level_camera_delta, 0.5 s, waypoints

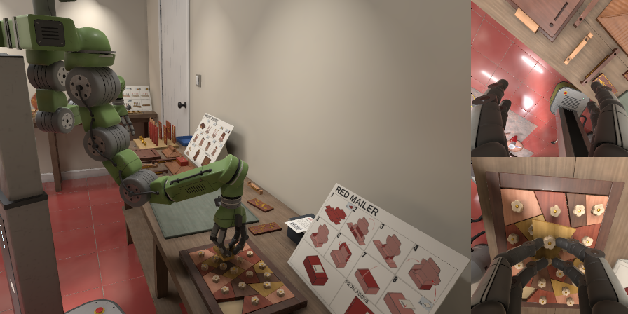R 5 565 852, 0 100 1, 85 0 52, 16, tips 19 -16 146, 18 17 146, -18 10 144, -18 -10 144. L -602 430 1699, 0 100 0, 90 0 -43, 126, tips 18 74 147, 18 -74 147, -18 -74 147, -18 74 147. Base. Camera 640, 1 30 95, 100 -4 0

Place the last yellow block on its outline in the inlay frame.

R515504353499507500485t500504499i500494498m500500500r500500500 L500500500 B500500500
